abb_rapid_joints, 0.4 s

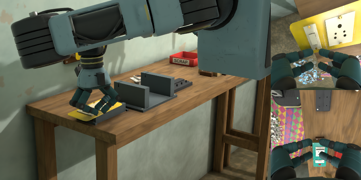R joints 104 91 -104 108 -90 89 -163, 394 -432 144, 0 0 -100, 100 0 0, 14, tips 19 -15 109, 19 15 109, -19 15 109, -19 -15 110. L joints 72 43 -89 110 -102 87 -40, 400 155 32, -10 2 -99, -29 -96 1, 11, tips 19 14 109, 19 -13 109, -19 -13 108, -19 13 108. Torso joints 673. Base. Camera -313 898 434, 59 -75 -31, -79 -62 0
T_ROB_R: MoveAbsJ [103.6,91.4,-104.4,108.1,-89.9,89.0,-163.3], vmax, fine, tool0;
T_ROB_R: g_MoveTo 13.8;
T_ROB_R: Set_thumb [18.6,-15.0,109.3];
T_ROB_R: Set_index [18.6,14.9,109.3];
T_ROB_R: Set_middle [-18.6,15.1,109.2];
T_ROB_R: Set_ring [-18.6,-15.4,109.5];
T_ROB_L: MoveAbsJ [72.0,43.0,-89.3,109.7,-101.9,87.4,-39.8], vmax, fine, tool0;
T_ROB_L: g_MoveTo 10.6;
T_ROB_L: Set_thumb [18.6,13.7,108.6];
T_ROB_L: Set_index [18.6,-13.1,108.6];
T_ROB_L: Set_middle [-18.6,-12.7,108.4];
T_ROB_L: Set_ring [-18.6,12.8,108.0];
Set_torso [672.8];
Set_base [0.0,0.0,0.0];

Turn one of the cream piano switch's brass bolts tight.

T_ROB_R: MoveAbsJ [103.7,91.4,-104.3,108.1,-89.8,89.1,-163.3], vmax, fine, tool0;
T_ROB_R: g_MoveTo 13.4;
T_ROB_R: Set_thumb [18.6,-15.0,109.2];
T_ROB_R: Set_index [18.6,15.0,109.2];
T_ROB_R: Set_middle [-18.6,15.6,109.4];
T_ROB_R: Set_ring [-18.6,-15.4,109.6];
T_ROB_L: MoveAbsJ [72.3,43.4,-89.5,109.8,-100.9,86.3,-33.6], vmax, fine, tool0;
T_ROB_L: g_MoveTo 12.7;
T_ROB_L: Set_thumb [18.6,14.6,108.6];
T_ROB_L: Set_index [18.6,-13.8,108.5];
T_ROB_L: Set_middle [-18.6,-14.7,109.4];
T_ROB_L: Set_ring [-18.6,14.2,108.8];
Set_base [0.0,0.1,0.0];
